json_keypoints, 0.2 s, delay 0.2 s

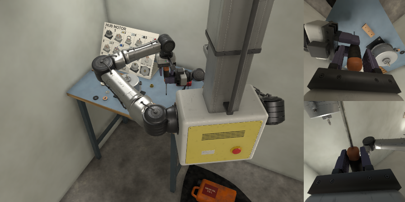R 450 143 1008, -2 100 0, -100 -2 0, 31. L 450 145 1052, -2 0 -100, -3 100 0, 48. Base. Camera -668 272 1922, 72 -3 -69, -8 -100 -4
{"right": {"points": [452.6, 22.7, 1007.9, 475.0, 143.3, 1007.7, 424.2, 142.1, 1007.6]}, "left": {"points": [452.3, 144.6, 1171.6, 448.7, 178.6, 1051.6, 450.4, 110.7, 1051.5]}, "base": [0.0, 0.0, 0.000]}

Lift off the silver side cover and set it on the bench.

{"right": {"points": [453.0, 22.7, 1008.2, 472.5, 143.2, 1008.1, 427.5, 142.1, 1008.0]}, "left": {"points": [452.7, 144.2, 1204.2, 449.0, 178.2, 1084.3, 450.7, 110.4, 1084.2]}, "base": [-0.1, 0.0, 0.000]}
